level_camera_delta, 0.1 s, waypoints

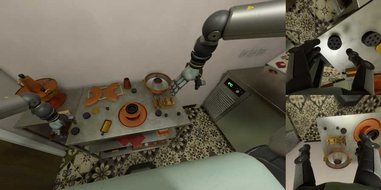R 236 379 380, 0 100 0, -99 0 -17, 126, tips 0 -75 145, 23 74 147, 0 74 147, -23 74 147. L -512 650 267, 1 100 0, 44 -1 90, 70, tips 0 45 145, 23 -42 146, 0 -43 147, -23 -43 146. Base. Head -10 48. Camera 730, 0 75 66, 100 0 0

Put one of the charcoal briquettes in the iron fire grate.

R501501501 L499507500500500500501t500499500i500500500m500500500r500500500 B500501500
